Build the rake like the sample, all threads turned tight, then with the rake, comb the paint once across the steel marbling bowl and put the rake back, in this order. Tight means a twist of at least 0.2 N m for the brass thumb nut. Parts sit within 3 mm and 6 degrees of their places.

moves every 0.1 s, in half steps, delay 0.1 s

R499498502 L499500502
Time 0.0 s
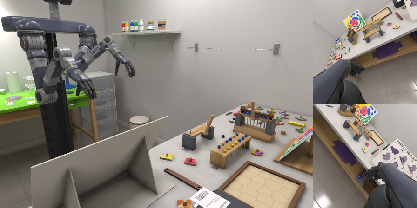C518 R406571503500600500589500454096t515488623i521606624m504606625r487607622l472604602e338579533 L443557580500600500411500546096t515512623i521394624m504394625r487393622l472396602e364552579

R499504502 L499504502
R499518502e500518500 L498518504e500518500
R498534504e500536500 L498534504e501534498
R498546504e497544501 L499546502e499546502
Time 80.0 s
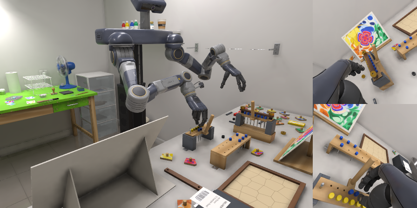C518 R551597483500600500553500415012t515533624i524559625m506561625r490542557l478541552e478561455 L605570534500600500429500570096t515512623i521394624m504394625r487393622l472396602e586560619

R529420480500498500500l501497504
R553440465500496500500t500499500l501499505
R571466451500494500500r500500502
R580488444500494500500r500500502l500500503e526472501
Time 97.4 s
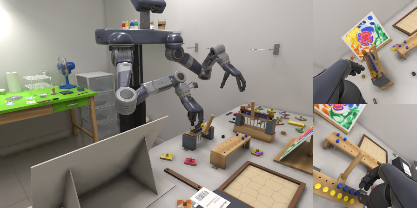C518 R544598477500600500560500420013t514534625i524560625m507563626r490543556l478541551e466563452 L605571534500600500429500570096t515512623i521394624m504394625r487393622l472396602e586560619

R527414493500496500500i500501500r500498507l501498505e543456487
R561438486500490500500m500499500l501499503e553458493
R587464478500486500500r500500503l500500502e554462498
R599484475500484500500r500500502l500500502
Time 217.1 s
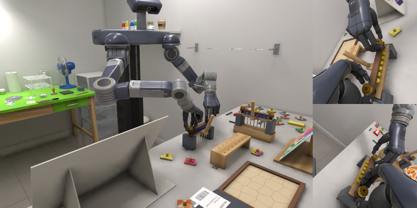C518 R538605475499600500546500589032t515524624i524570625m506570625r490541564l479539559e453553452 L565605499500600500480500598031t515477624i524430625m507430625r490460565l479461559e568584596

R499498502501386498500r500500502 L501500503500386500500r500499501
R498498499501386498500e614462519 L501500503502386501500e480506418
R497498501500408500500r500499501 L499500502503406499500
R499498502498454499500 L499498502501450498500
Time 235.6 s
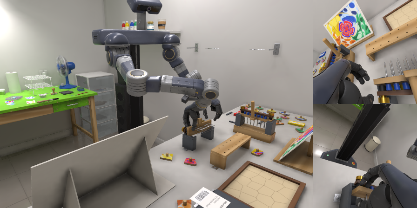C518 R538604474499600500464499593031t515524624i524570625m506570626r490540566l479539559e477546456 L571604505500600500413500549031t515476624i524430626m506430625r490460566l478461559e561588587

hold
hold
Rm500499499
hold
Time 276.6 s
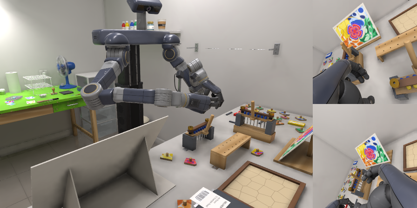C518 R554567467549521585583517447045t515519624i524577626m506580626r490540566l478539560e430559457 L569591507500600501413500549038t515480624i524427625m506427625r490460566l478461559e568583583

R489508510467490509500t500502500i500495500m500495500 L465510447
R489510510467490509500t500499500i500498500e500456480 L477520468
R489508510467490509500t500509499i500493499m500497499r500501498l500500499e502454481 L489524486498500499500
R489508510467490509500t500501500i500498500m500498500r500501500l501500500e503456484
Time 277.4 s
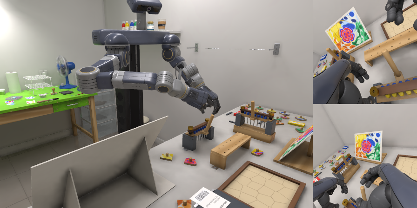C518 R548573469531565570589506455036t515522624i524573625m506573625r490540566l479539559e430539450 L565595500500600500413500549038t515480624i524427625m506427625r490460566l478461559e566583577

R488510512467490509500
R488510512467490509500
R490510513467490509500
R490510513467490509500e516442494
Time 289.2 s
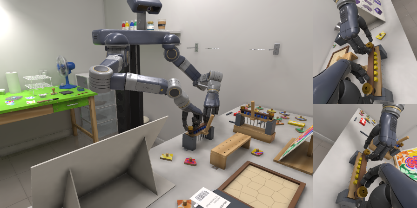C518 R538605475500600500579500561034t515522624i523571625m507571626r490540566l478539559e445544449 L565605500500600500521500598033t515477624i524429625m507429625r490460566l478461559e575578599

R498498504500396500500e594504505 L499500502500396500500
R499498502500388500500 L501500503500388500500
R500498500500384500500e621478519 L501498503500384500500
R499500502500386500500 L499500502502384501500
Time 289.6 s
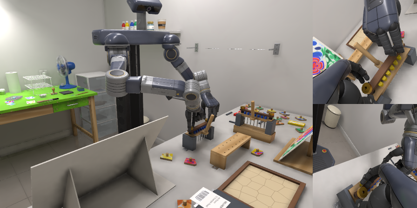C518 R538605475500600500511500599034t515522624i523571625m507571626r490540566l478539559e467543452 L565605500500600500445500584033t515477624i524429625m507429625r490460566l478461559e565586591

R499498502498418499500 L499500502501418498500
R497498501497464501500 L499500502501464498500
hold
hold
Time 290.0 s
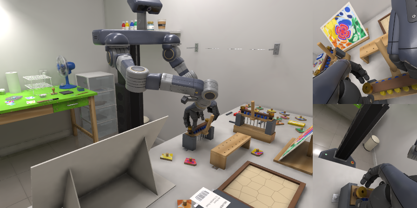C518 R538605475500600500464500593034t515522624i523571625m507571626r490540566l478539559e477541455 L565605500500600499413500549033t515477624i524429625m507429625r490460566l478461559e563587582

hold
R499500502500500500500
hold
hold
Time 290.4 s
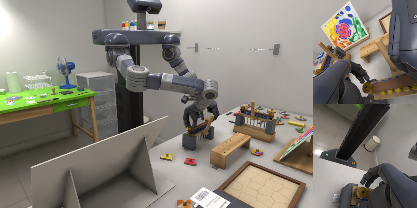C518 R538605475500600500464500593034t515522624i523571625m507571626r490540566l478539559e477541455 L565605500500600500413500549033t515477624i524429625m507429625r490460566l478461559e563586582

R497498501 L499500502
Le507494499
hold
hold
Rt500505500i500495500m500494500 Lt500495500i500504500m500505500
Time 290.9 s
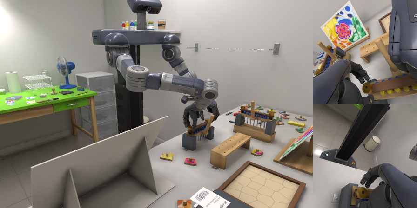C518 R538605475500600500464500593034t515522624i523571625m507571626r490540566l478539559e477541455 L565605500500600500413500549033t515477624i524429625m507429625r490460566l478461559e564586582

hold
Rt500505500i500495500m500494500 Lt500495500i500505500
Rt500504500i500495500m500494500 Lt500496500i500505500m500505500
Rt500499500i500495500m500494500 Lt500496500i500505500
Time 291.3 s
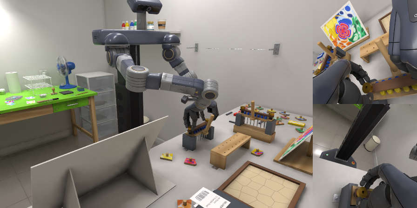C518 R538605475500600500464500593023t515527625i523565625m507564626r490540566l478539559e477541455 L565605500500600500413500549022t515472625i524435625m507434625r490460566l478461559e564586582

Rt500499500i500495500m500494500 Lt500501500i500505500m500505500
Ri500495500m500499499 Lt500498499i500501499m500501499
Ri500495500 Lt500492498i499503499m499502499r500500499l501500499
Rt500504499i500499499m500497498 Lt501485496i499505498m499504498r500500497l501500497
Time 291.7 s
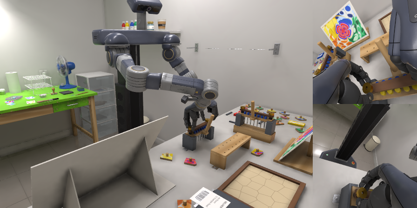C518 R538605475500600500464500593021t515525625i524560626m507562625r490540566l478539559e477541455 L565605500500600500413500549019t515471624i524437625m506436625r490460565l479461559e564586582

Rt501510498i499497499m499494499r500500499l501500499 Lt501485496i499506498m499506498
Rt501513497i499496498m499493498r500500497l501500497 Li499507498r500500497
Lm500506498r500500497l501500498
R499500502500514500500i499495498m500493497r500500497 L499498502500514500500l501499498
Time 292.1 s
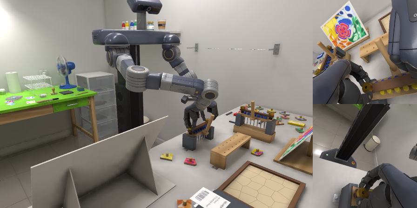C518 R538605475500600500464500593018t515527624i524559625m506560626r490540563l479539557e477541455 L565605500500600500413500549018t515470624i524437625m506437625r490460562l479461556e564586582

R499500502500558500500t501512497r500500497l501500498e449506481 L497500501500558500500r500500497l500500498
R499500502498598499500l501500498 L497500501500598500500r500499497l500500498
R497500501498614499500t501513497r500500497l500500498e387522478 L497498503500614500500e534480575
R497500501500616500500t501515496i499494498m499492497r500501497l500500498 L497500501500614500500r500499498l500499498
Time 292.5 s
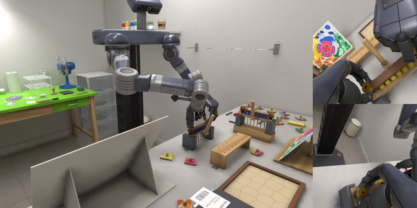C518 R538605475500600499524501597018t515527624i523559625m507560625r490540561l479540555e460544450 L565605500500600501457499590017t516469624i524437625m506437625r490459558l479460553e568584595

R498500499501612498500t502516496m499491497l500500498e399504491 L497500501500610500500
R500500500501606498500r500501498l500501498e418476492 L499500502499604502500
R497500501501590498500t502515496r500501498e447458491 L499500502497590501500t500487496i498507498r500499499l500499499
R497500501500576500500 L497498501497578501500
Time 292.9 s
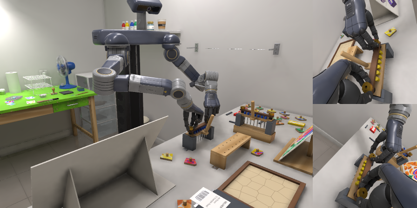C518 R539605475500600500588500547017t515528624i523559625m506560626r490541557l478540552e442540448 L565605500500600500537500593017t516469624i524437625m506437625r490458557l478459552e578574599

R496502500500570500500e479478497 L497500501500570500500
R495502502500570500500r500501499l500501499e481530509 L497500501500570500500t499487496r499499499
R497502503500572500500e484562515 L497500501500574500500
R497502501500574500500 L497500501500574500500
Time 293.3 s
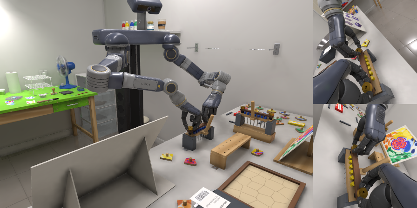C518 R538605475500600500600500503017t514528624i523559625m506560626r490542556l478541551e438544449 L565605500500600500575500566017t516469624i523437625m506437625r490458556l478459551e584567590

R497502501499582502500 L497500501500582500500
R497502503499594502500 L497500503500594500500
R497502503497606501500e576566526 L497500503500604500500
R497500503497612501500m500490495r499501499 L497500503500612500500
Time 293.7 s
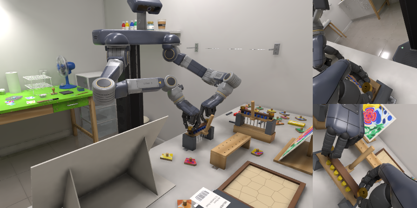C518 R539605474500600501579500439017t514528624i523559625m506561626r490542556l478541551e447557454 L565605500500600500600500503017t515470624i523437625m506437625r489457556l478459551e585559572

R497500503499598502500e595544532 L497500503500596500500
R496500505499556502500 L497500503500552500500
L497500503499516497500
hold
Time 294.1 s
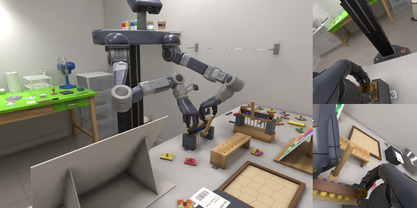C518 R538605474500600500544500410017t515528624i523559625m506561625r490543556l478542551e459563458 L565605500500600500591500459017t515470624i523437625m506438625r489457556l478459551e583553561

hold
L497500501500500500500
Rt502511498i499495499m499492497 Lt499489497i499505498m500504498
Rt501504499i500498499m500497499 Lt500496499i500502499m500501499
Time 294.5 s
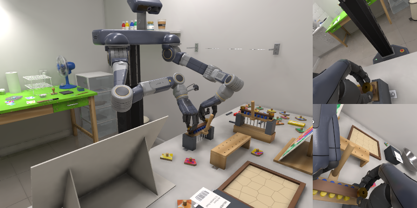C518 R538605474500600500544500410018t515528624i523559625m506561625r490543556l478542551e459563458 L565605500499600500591501459017t515470624i523437625m506438625r489457556l478459551e583553560

Rt500499500i500501500m500501500 Lt500501500i500499500m500499500
Rt500498500i500502500m500502500 Lt500502500i500498500m500498500
Rt500497500i500503500m500503500 L498500504t500503500i500497500m500497500
Rt500496500i500504500m500503500 Lt500503500i500496500m500496500
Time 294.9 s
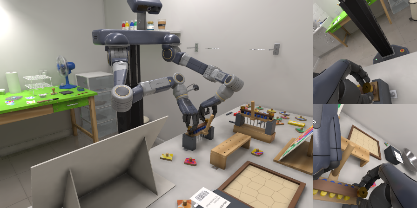C518 R538605475500600500544500410023t514526624i524562625m506564626r490543556l478542551e459563459 L565605500500600500591501459023t516473624i524435625m506436625r489457556l478459551e583553561

Rt500496500i500509500m500508500r500499502l500500502 Lt499505500i500495500m500494500r500502503l500501503
Rt500498500m500508499r500498506l500499504 Lt499503500r500502506
Ri500505500m500505499r500499505l501497504 Li500497500r501502506l501503504
Rt501500500m500501500r500499503l501498505 Lr500500503l501501504
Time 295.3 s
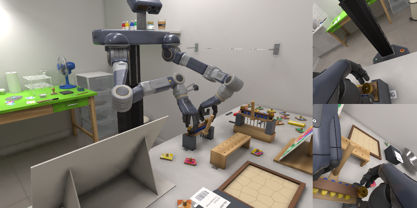C518 R538605475500600500544500410034t514522624i524571625m506572625r490541561l478539555e459563459 L565605500500600500591500459032t515477624i524430625m506430625r490460562l478461555e583553561

Rm500499500r501498503l500500503 Lr500500502l501501504
Rr500498503l500501503 Lr500500502
Rr500499503l501500502 Lm501499500r500500502
Rl501500501 Lr500500502l500500502
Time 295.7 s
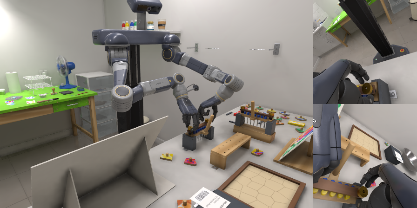C518 R538605475500600500544500410034t515522624i524571625m506571625r490539564l479540559e459563459 L565605500500600500591500459033t515477624i524429625m506429625r490460564l479461558e583553561

Rr500501501l501499501 Lr500500502
R499500502500494500500r500501501 L499500502500494500500
R499500502500456500500r500501501 L497500501500456500500e512512536
R499500502501412498500e415462470 L497500501499412497500
R497498501501394498500r500500501 L499498502499394497500
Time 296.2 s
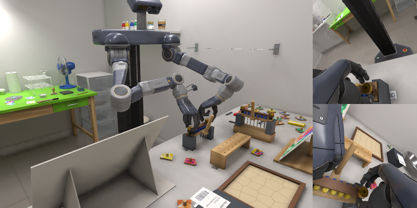C518 R539605475500600500571501429034t515522624i524571625m506571625r490540566l479539559e451559455 L565606500501600500600499491033t515477624i524429625m507429625r490460566l478461560e585557569

R497496503501392498500e418434472 L499496502500392500500
R498496504501402498500 L500496500499404502500m499502500
R500498500501418498500 L503498497497418501500
R499500502503426499500 L507502494498426499500m498503500e487528558
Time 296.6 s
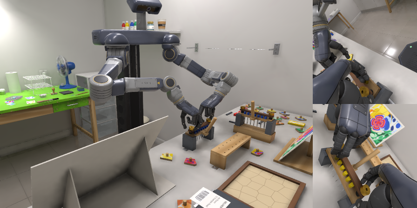C518 R538605475499600500599500486036t515522624i523574626m506571625r490540566l479539560e438546450 L564604501499600501586500552034t515477624i524429625m508428624r490460566l478461560e584567588

R501500503503430499500i501495499 L510506493499428497500m498502501
R504498502501430498500i501495499 L508510497501428498500m498500502
R501496507501430498500i501494499 L509510500501428498500m498498503
R497498512502428501500i502493499 L508512501503428497500m498496504
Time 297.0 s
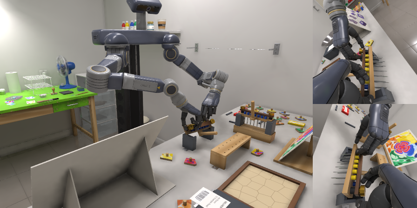C518 R539605473501600499591500542036t515522624i522575626m506571625r490540566l479539560e440542449 L563603500499600499542502591030t515477624i524429625m507435622r490460566l478461560e580573597

R493500515503414503500i502492499 L510512502503418497500m498493505
R490502517503400503500i502492499 L510512502503404497500m497489505
R487508518502390505500i503494499 L514512502505392498500m498487505e460540477
R487510518501382507500i504499500 L514514502504384500500i499499501m498486505e461536451
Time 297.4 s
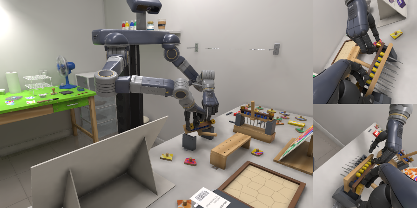C518 R540603473503600499545499589031t515522624i520565624m506571625r490540566l479539560e454545450 L563603500499600498476501597027t515477624i524433624m506436623r490460566l478461560e572581598

R483514512499378508500i505502501 L519514502505380498500i500496502m498485505e465528427
R479514508499378508500i506504502 L526516505507378499500i500494502m497484505e472514411
R476516505499410508500i506507503 L517520506506412501500i500494501m497480505
R478518499498460505500i507511504m501506502 L511518505507458499500i499494501m498483503
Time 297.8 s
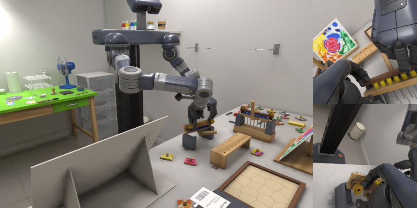C518 R539603475501600501473499596028t515522624i523563624m506568624r490540566l479539560e476542455 L564603500500600497418501557032t515477624i525432625m504427627r490460566l478461560e566585583

R491506500497490503500i502508502 Li499495501m501500499
Ri502508501m501505502 Li500493501m503508497
Ri500509501m501505502 Li500492502m503509497
Ri500509501m500505502 Li501490502m501506498
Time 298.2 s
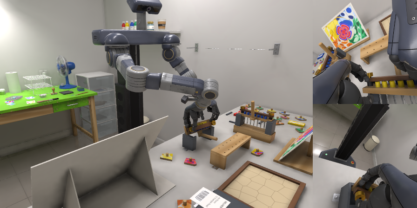C518 R538604475501600501465500594031t515522624i526567625m506569624r490540566l479539560e477541455 L565604500500600498413501549032t515477624i523434624m506426626r490460566l478461560e565585582

Ri500509501m500505502 Li501489502
Ri500509501m500505502 Li501488502m500504499
Ri500509501m501505502 Li501486502
Ri500510501 Li502486502m500501500
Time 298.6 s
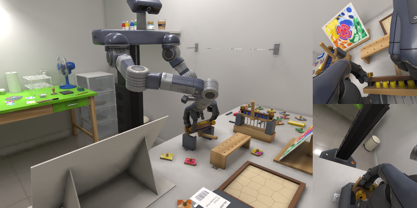C518 R538604474500600500465500593032t515522624i525568625m506570625r490540566l479539560e477541455 L565603500500600498413501549030t515477624i523434624m506429625r490460566l478461560e566585582

Ri499510501 Li502485502
Rm501505501 L501506503i502484502m500499500
Ri500510501 L500504504i502483502
R497504507i500510501 L500500504i502483502
Ri500510501 L500496504i503483502
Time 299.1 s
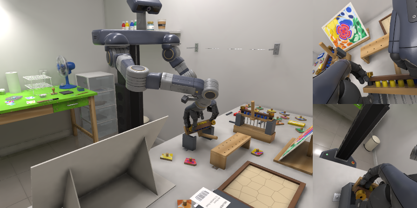C518 R538604474500600500464500593033t515522624i523570625m506571626r490540566l479539560e477541455 L564603501500600499413500549032t515477624i523431625m506429625r490460566l478461560e565585582

Ri500510501 L499490506i503483502
L499482506
Ri501510501 L502468505501500498500
Ri501508501 L502458505
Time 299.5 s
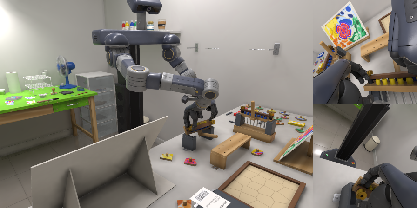C518 R538604474500600500464500593036t515522624i523574626m507573626r490540566l479539560e477541455 L564601501499600499413500549035t515477624i525424626m506429625r490460566l478461560e566584580

Rm500499500 L498460505i499501500
R497500501500500500500i500495500m499497499 L497466503i498511499
Ri500492499m499496499 L497480503i498513499
Ri500492499 L497494503
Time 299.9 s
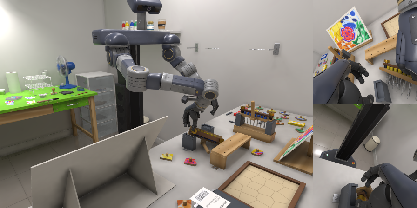C518 R538605475500600501464499593038t515522624i524577626m506573626r490540566l479539560e477542455 L564593502500600500413500549036t515477624i525423626m506429625r490460566l478461560e568581577

L499498502
hold
hold
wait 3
R497478501t500499500i500501500m500502500 L499500497499506502500t500502500i500498499m500498500
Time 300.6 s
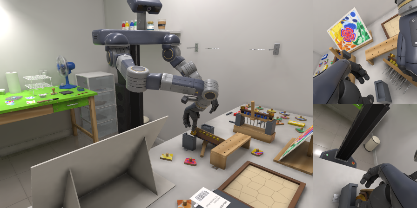C518 R538605475500600500464499593034t515522624i524571625m506571625r490540566l479539560e477542455 L564593502500600500413500549033t515477624i524429626m506429625r490460566l478461560e568581577

R497456501 L501500492498514504500t500507500i500494499m500494500
R496444500500506500500m500501500 L504500486498522505500i500494500e511494514
R491442500500514500500 L504502482497528507500
R486454496500524500500e468478483 L505502480497530507500
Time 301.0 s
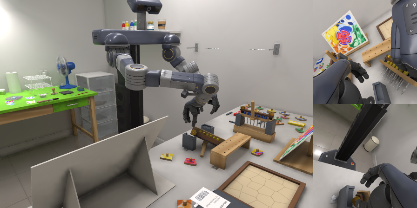C518 R537594475500600500469500595036t515521624i524572625m506572625r490540566l479539560e474538453 L564593499496600499421497562045t515483624i524423625m506423625r490460566l478461560e570580579

R481470494500532500500e455486482 L503502479497532507500
R479482493500536500500 L504500477496534509500
R479488493500536500500 L506502476498534510500
R479492493500536500500 L505502478499534508500
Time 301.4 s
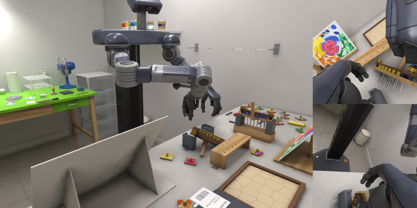C518 R533589473500600500494500600036t515521624i524572625m506572625r490540566l479539560e463536449 L565594494489599500440493579046t515484624i524423625m506423625r490460566l478461560e572580582

R479494493500536500500 L505502478496534509500
R479494493500536500500 L504502477496534509500
R479492493500536500500e450500495 L505502478496534509500
R479492493500536500500e449496497 L504502477496534509500
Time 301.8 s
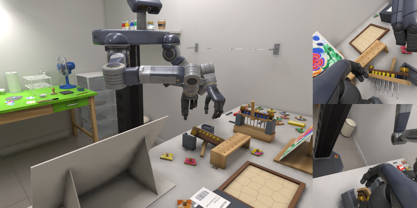C518 R529588471500600500521500598036t515521624i524572625m506572625r490540566l479539560e451537448 L566594489482598501463492592046t515484624i524423625m506423625r490460566l478461560e574578582

R479494493500536500500e450500499 L506502476496534509500
R481494494500536500500e451504502 L504502476497534507500
R481494494500536500500e453500503 L505502478497534507500
R481494494500536500500e452498505 L505502478496534509500
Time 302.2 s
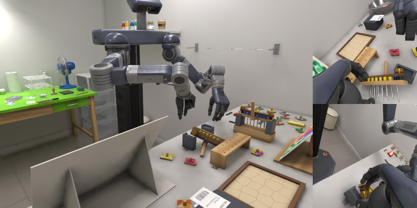C518 R525587469500600500547500588036t515521624i524572625m506572625r490540566l479539560e440537448 L568595483477597505488492599046t515484624i524423625m506423625r490460566l478461560e577574579

R483494494500538500500e455500506 L504502477496534509500
R483494494500538500500e455500508 L504502476496534509500
R483494494500536500500e459494508 L504504477496534509500
R483496494498536499500e458494510 L501508478497532507500
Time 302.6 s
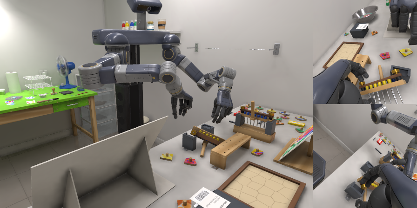C518 R522586467499600500568500574036t515521624i524572625m506572625r490540566l479539560e429536450 L568596478472596508511495599046t515484624i524423625m506423625r490460566l478461560e578569572

R483496494500536500500e456492511 L498516479497528507500
R483496494500536500500 L492528483498522505500
R485496495500536500500 L487536490498514504500
R484496497500536500500 L484538497
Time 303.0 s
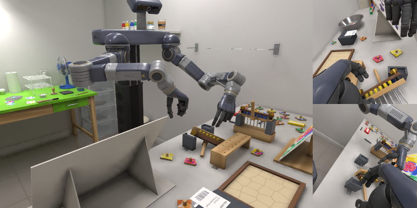C518 R518585465500600500587500549036t515521624i524572625m506572625r490540566l479539560e420535452 L567601474469594513531498595046t515484624i524423625m506423625r490460566l478461560e577567565

R484496497500536500500 L485534500
R485496495500536500500e471480511 L490520502
R485496495500536500500e474472510
R485496495500536500500
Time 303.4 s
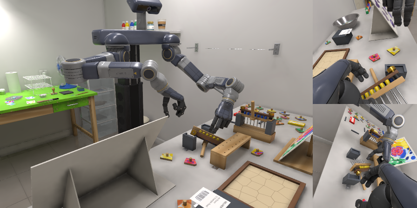C518 R515584464500600501597500524036t515521624i524572625m506572625r490540566l479539560e413530455 L565606473469594513532498595046t515484624i524423625m506423625r490460566l478461560e575569565

R486496496500536500500
R486496496500534500500
R486496496498532499500
R488496497498526499500
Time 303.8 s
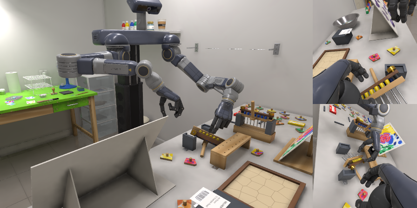C518 R512584462500600501600500501036t515521624i524572625m506572625r490540566l479539560e408526457 L565606473469594513532498595046t515484624i524423625m506423625r490460566l478461560e575570565

R491498500500520500500
hold
R499498502
hold
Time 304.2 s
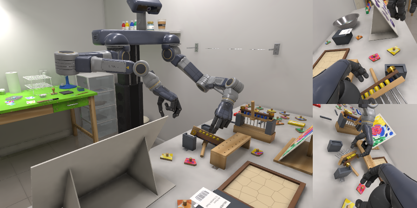C518 R510584462500600500599500489036t515521624i524572625m506572625r490540566l479539560e407525458 L565606473469594513531498595046t515484624i524423625m506423625r490460566l478461560e575570565

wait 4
R498500504 L500498504
hold
hold
hold
